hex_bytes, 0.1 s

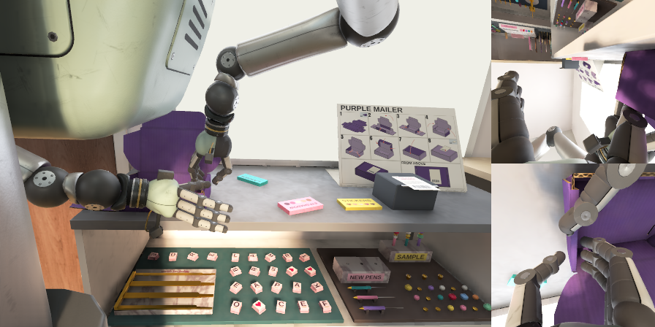R -95 245 688, -18 95 27, -98 -16 -8, 23, tips 0 -21 144, 23 20 147, 0 20 146, -23 19 146. L -60 245 546, 92 20 33, -33 -4 94, 126, tips 0 88 138, 23 -87 141, 0 -86 141, -23 -87 141. Base. Camera 1029, 1 28 96, 100 -4 0

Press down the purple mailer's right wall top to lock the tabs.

7E88127A47987B67F9CFE800800800800800800800800800800800800800800800800800800000800800800800800800800800800800800800800800800
